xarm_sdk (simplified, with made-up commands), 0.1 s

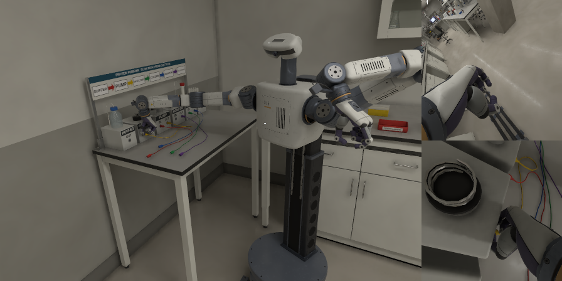R 456 -740 961, 45 -7 -89, -89 -18 -43, 0, tips 14 37 105, 18 58 108, 6 45 62, -10 42 56, -22 42 51. L 302 442 1192, 9 -1 -100, 0 -100 1, 13, tips 17 -27 107, 18 -67 108, 7 -44 74, -10 -40 66, -21 -39 60. Base. Camera 1082 827 1546, -54 -76 -37, -80 60 -6
right.set_servo_cartesian([455.7, -740.4, 961.3, -154.4, -8.1, -82.4])
right.set_gripper_position(0)
right.move_thumb(13.6, 36.6, 104.9)
right.move_index(18.4, 57.6, 107.7)
right.move_middle(6.2, 45.2, 62.3)
right.move_ring(-10.4, 42.0, 55.8)
right.move_little(-22.0, 41.8, 50.6)
left.set_servo_cartesian([301.6, 442.2, 1191.7, 179.5, -5.0, 0.1])
left.set_gripper_position(117)
left.move_thumb(16.8, -26.9, 106.6)
left.move_index(17.7, -66.6, 107.9)
left.move_middle(6.5, -43.6, 74.0)
left.move_ring(-9.6, -40.4, 66.4)
left.move_little(-21.1, -39.0, 59.5)
base.move(0.0, 0.0, 0.0)

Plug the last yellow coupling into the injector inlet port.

right.set_servo_cartesian([460.1, -749.6, 959.3, -154.5, -7.9, -82.9])
right.move_thumb(21.6, 61.2, 86.4)
right.move_index(25.6, 29.7, 85.4)
right.move_middle(6.2, 44.4, 62.8)
right.move_ring(-10.6, 42.2, 55.7)
right.move_little(-21.5, 41.4, 50.8)
left.set_servo_cartesian([303.1, 438.6, 1192.7, 179.7, -5.0, 0.1])
left.set_gripper_position(120)
left.move_thumb(16.8, -26.5, 106.6)
left.move_middle(6.5, -43.7, 73.6)
left.move_ring(-9.7, -40.3, 66.1)
left.move_little(-20.9, -39.0, 59.5)
base.move(0.1, -0.2, 0.0)
